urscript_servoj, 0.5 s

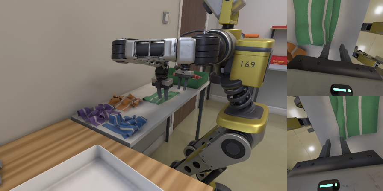R joints 80 72 -102 128 -100 67 -32, 323 -240 45, 1 17 -99, 100 -4 0, 31. L joints 87 18 -107 111 -100 65 3, 332 -16 45, -1 -17 -99, -100 4 0, 31. Torso joints 338. Base. Camera -150 805 413, 57 -75 -35, -79 -61 1
servoj([1.3987, 1.2559, -1.7747, 2.2271, -1.7536, 1.1731, -0.5529]) # right
rq_move(184) # right
servoj([1.5192, 0.3185, -1.8683, 1.9458, -1.7448, 1.1260, 0.0514]) # left
rq_move(184) # left
set_torso([0.338])
set_base([0.000, 0.000, 0.0000])

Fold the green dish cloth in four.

servoj([1.4722, 1.2518, -1.7127, 2.2491, -1.6496, 1.2790, -0.6367]) # right
servoj([1.6128, 0.4237, -1.8255, 2.0347, -1.6449, 1.1690, 0.0104]) # left
set_torso([0.339])
set_base([0.000, 0.000, 0.0001])
